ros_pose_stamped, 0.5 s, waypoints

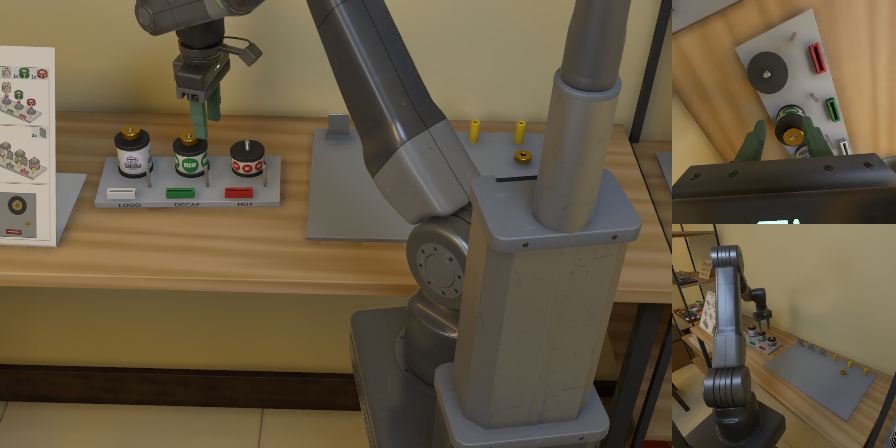R 566 306 103, 0 0 -100, -91 42 0, 45. Base. Camera -807 298 975, 77 -12 -62, -14 -99 1
pose: {position: {x: 0.5665, y: 0.3056, z: 0.1032}, orientation: {x: -0.539, y: 0.842, z: 0.000, w: 0.002}}
gripper: {position: 0.0455}
base: {forward: 0.0000, left: 0.0000, turn_left: 0.000}

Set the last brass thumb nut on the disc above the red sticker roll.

pose: {position: {x: 0.5549, y: 0.1642, z: 0.1093}, orientation: {x: -0.769, y: 0.639, z: 0.001, w: 0.004}}
base: {forward: 0.0000, left: -0.0001, turn_left: 0.000}
